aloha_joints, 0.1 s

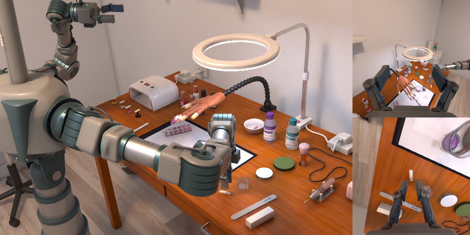R joints 61 80 -70 113 -101 80 -75, 396 -424 51, 0 0 -100, 95 30 -1, 22. L joints 78 23 -23 133 -117 77 31, 410 5 553, 54 -84 -7, -84 -54 -4, 96. Torso joints 287. Base. Camera -427 -1076 915, 60 62 -50, 67 -73 -10
[1.368, 0.399, -0.398, 2.323, -2.042, 1.347, 0.547, 1.00, 1.063, 1.399, -1.216, 1.977, -1.761, 1.396, -1.302, 0.23, 0.287, 0.000, 0.000, 0.000]

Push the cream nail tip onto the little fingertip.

[1.368, 0.399, -0.398, 2.323, -2.042, 1.347, 0.547, 1.00, 1.053, 1.395, -1.222, 1.976, -1.769, 1.384, -1.298, 0.20, 0.287, 0.000, 0.000, 0.000]
